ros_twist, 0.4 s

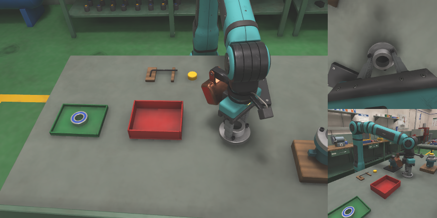R 645 121 30, 0 0 -100, 78 -62 0, 52. Camera 1178 55 662, -67 -16 -73, -16 98 -7

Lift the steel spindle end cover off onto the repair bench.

twist: {linear: {x: 0.000, y: -0.001, z: -0.002}, angular: {x: 0.00, y: 0.01, z: 0.00}}
gripper: {position: 0.062}
